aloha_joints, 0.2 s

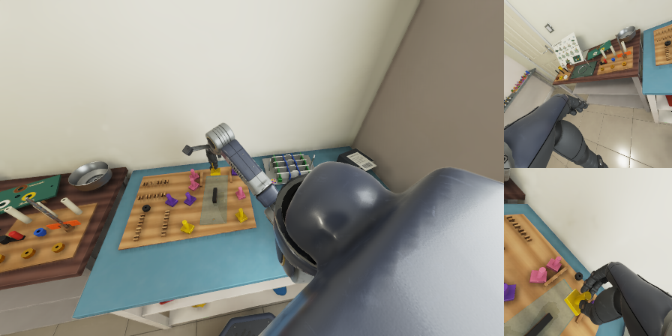R joints 50 41 -38 90 14 -86 20, 549 -406 143, 0 -1 -100, 89 -46 1, 8, tips 15 36 123, 23 60 125, 7 57 125, -10 41 57, -22 41 51. L joints 93 76 -44 115 85 -101 13, 354 395 344, 0 0 -100, -100 0 0, 96, tips 15 12 123, 21 -106 124, 4 -106 125, -13 -107 122, -28 -104 102. Torso joints 548. Base. Head -52 44. Camera 83 -64 663, 44 -57 -70, -79 -62 0
[1.624, 1.334, -0.770, 2.010, 1.491, -1.769, 0.234, 1.00, 0.015, 0.012, 0.123, 0.021, -0.106, 0.124, 0.004, -0.106, 0.125, -0.013, -0.107, 0.122, -0.028, -0.104, 0.102, 0.867, 0.712, -0.662, 1.568, 0.242, -1.498, 0.345, 0.08, 0.015, 0.036, 0.123, 0.023, 0.060, 0.125, 0.007, 0.057, 0.125, -0.010, 0.041, 0.057, -0.022, 0.041, 0.051, 0.548, 0.000, 0.000, 0.000, -0.906, 0.769]

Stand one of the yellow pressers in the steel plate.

[1.624, 1.334, -0.770, 2.011, 1.491, -1.769, 0.234, 1.00, 0.015, 0.012, 0.123, 0.021, -0.106, 0.124, 0.004, -0.106, 0.125, -0.013, -0.107, 0.122, -0.028, -0.104, 0.102, 0.992, 0.670, -0.624, 1.617, 0.290, -1.504, 0.215, 0.00, 0.016, 0.044, 0.121, 0.023, 0.056, 0.123, 0.006, 0.053, 0.123, -0.010, 0.042, 0.056, -0.021, 0.041, 0.051, 0.548, 0.000, 0.000, 0.000, -0.905, 0.769]
